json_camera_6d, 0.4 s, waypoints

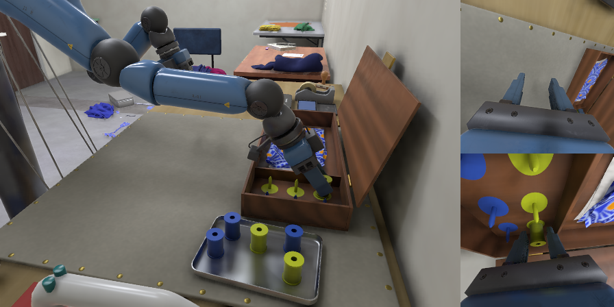R 195 62 659, 59 73 34, 9 -48 87, 38. L -128 -185 959, 38 85 37, 90 -25 -36, 50. Base. Camera 411, -1 -88 -48
{"right": {"position": [0.195, 0.062, 0.659], "rotation": [-0.802, 0.486, 0.347, 0.087, -0.481, 0.873], "gripper": 0.038}, "left": {"position": [-0.128, -0.185, 0.959], "rotation": [0.213, -0.470, 0.856, 0.899, -0.249, -0.360], "gripper": 0.050}, "base": [0.000, 0.000, 0.000]}

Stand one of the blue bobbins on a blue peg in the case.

{"right": {"position": [0.187, 0.022, 0.632], "rotation": [-0.802, 0.482, 0.354, 0.096, -0.481, 0.872], "gripper": 0.038}, "left": {"position": [-0.128, -0.185, 0.959], "rotation": [0.213, -0.470, 0.856, 0.899, -0.249, -0.361], "gripper": 0.050}, "base": [0.000, 0.000, 0.001]}
